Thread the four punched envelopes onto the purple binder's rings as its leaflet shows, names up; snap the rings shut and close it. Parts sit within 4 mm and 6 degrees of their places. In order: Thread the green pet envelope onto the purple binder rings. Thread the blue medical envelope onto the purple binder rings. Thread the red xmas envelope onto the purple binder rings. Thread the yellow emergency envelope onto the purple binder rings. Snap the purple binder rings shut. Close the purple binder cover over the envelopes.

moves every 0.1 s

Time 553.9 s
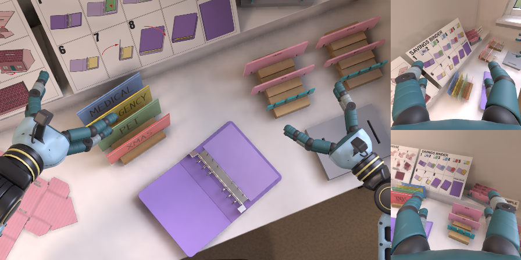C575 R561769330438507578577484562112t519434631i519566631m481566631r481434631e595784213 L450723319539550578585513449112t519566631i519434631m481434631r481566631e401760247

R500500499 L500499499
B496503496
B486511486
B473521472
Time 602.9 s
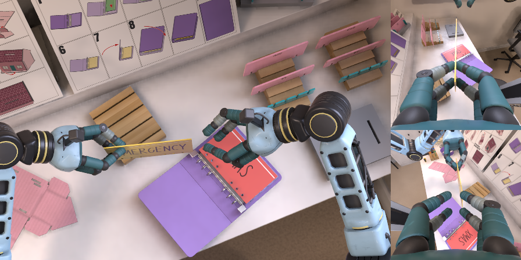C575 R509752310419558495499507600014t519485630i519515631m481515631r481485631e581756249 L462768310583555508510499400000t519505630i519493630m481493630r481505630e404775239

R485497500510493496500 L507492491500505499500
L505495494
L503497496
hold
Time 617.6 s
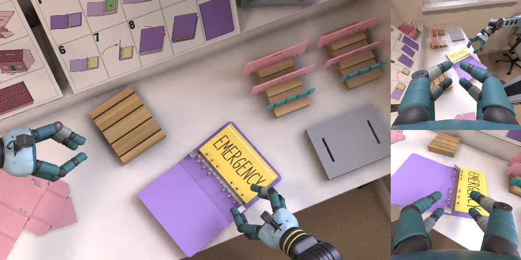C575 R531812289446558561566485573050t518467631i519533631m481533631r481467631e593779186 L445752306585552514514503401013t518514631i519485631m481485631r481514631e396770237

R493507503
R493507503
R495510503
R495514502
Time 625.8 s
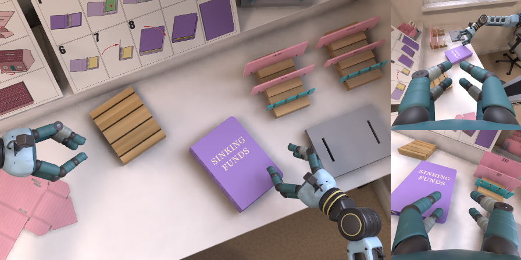C575 R552811312443547567568482571051t518467631i519534631m481534631r481466631e589781199 L445752306585551514514503401013t518514631i519485631m481485631r481514631e396769237

R500477488t500476500i500524500m500524500r500476500 Lt500524500i500477500m500477500r500524500
R501464477500499501500t500472501i500527501m500527501r500473501 Lt500527500i500473500m500473500r500527500
R501456467500498501500i500522500m500522500r500477499
R502454457500497502500t500488499i500514499m500514499r500486499 Li500489499
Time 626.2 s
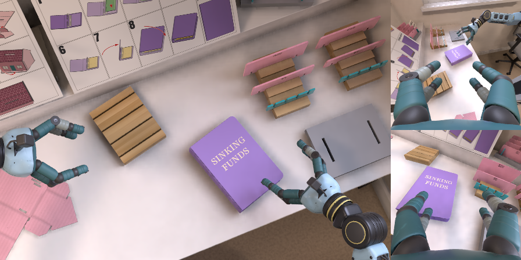C575 R552802307443547567568482571103t518439632i519559632m481559632r481441632e593779194 L445752306585551514514503401062t518540631i519462632m481462632r481538631e396769237

R501455450500496503500
R501458447500496503500
R500462448500495503500i500502500m500502500e510481457
R500469456
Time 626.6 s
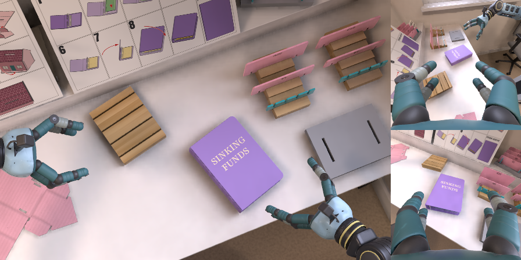C575 R553789292440546565566484573112t518434631i519565631m481565631r481434631e598773181 L445752306585551514514503401069t518543631i519457631m481457631r481542631e396769237

R500477466
R500486479500498501500
hold
hold
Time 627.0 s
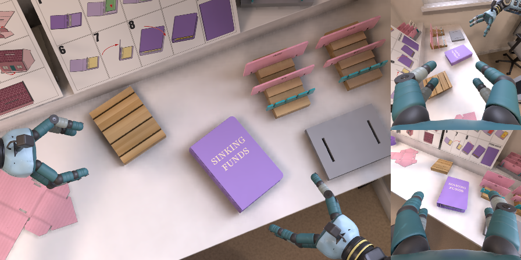C575 R553783283438545564565484575112t518434631i519566631m481566631r481434631e599770173 L445752306585551514514503401069t518543631i519457631m481457631r481542631e396769237

hold
hold
hold
hold
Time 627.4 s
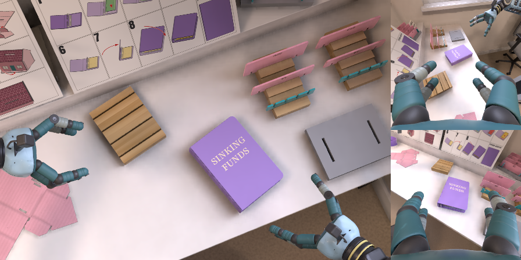C575 R553783283437545563564484575112t518434631i519566631m481566631r481434631e599770173 L445752306585552514514503401069t518543631i519457631m481457631r481542631e396769237

hold
hold
hold
hold
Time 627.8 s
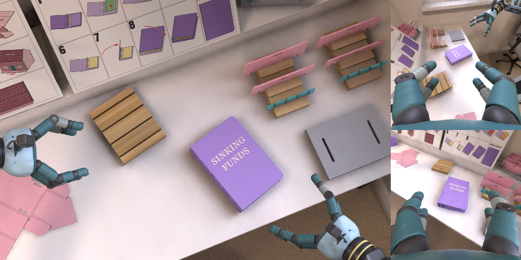C575 R553783283437545563564485575112t518434631i519566631m481566631r481434631e599770173 L445752306585552514514503401069t518543631i519457631m481457631r481542631e396769237

done
